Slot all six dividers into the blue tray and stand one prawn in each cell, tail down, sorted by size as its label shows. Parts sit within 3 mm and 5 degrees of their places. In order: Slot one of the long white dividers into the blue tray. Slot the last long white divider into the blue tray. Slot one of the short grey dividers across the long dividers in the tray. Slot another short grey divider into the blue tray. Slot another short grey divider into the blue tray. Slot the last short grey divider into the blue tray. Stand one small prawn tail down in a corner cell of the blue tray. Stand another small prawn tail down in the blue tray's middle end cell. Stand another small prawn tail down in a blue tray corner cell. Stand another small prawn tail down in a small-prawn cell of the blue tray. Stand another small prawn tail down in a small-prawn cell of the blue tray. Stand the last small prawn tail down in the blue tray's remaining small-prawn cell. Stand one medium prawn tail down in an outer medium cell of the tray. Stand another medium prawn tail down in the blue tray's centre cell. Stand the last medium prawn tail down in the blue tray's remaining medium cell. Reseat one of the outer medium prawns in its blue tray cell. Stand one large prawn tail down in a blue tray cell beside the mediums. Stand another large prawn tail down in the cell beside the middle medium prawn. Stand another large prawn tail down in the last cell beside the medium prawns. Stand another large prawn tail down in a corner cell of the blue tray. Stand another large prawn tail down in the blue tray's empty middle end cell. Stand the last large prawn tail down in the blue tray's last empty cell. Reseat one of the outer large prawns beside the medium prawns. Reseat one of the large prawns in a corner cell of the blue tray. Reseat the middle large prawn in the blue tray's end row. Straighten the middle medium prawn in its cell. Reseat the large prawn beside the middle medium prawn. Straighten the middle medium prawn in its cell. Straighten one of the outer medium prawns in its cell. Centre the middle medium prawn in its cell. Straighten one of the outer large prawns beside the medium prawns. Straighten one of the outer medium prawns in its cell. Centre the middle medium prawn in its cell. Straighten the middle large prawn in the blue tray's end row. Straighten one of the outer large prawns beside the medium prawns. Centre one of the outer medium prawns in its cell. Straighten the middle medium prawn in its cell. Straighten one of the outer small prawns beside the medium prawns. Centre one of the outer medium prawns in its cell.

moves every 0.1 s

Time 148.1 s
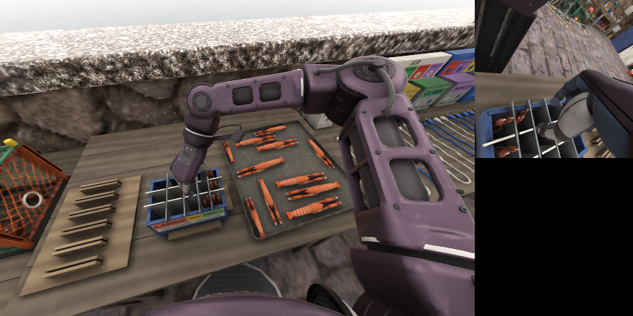C550 R475587299499600502448501415019t513517605i513561605m506537562r492534555l482533550e550533310 E499550

R499500499
hold
hold
R502504498500500501500
R505510496
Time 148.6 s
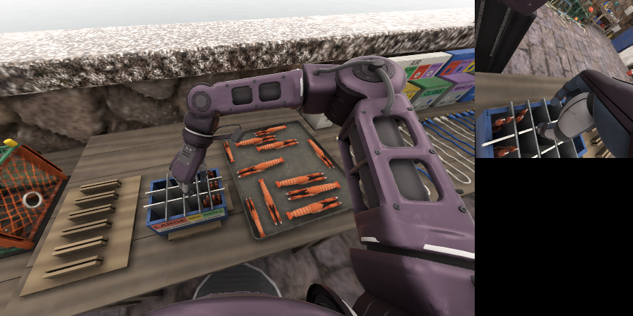C550 R475587299498600502448501414019t513517605i513561605m506537562r492534555l482533550e550533310 E499550

R508518494500500502500
R509522492501500502500
R507522494501500502500e507511501
R503520497e503509501
R500518499e498510502
